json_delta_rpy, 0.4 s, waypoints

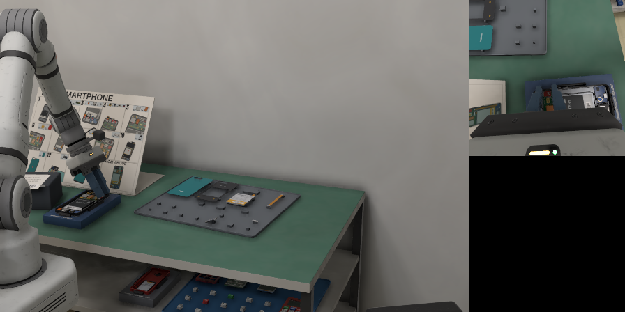R 518 70 851, 1 -47 -88, -100 -3 0, 19. Base. Camera -952 -996 1539, 87 39 -31, 41 -91 -1

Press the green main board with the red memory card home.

{"arm": {"position": {"x": -0.9, "y": 6.1, "z": 0.0}, "rotation": {"roll": 16.8, "pitch": 0.5, "yaw": 0.1}, "grip": 0.07}, "base": {"forward": 0.1, "left": 0.0, "turn_left": 0.0}}
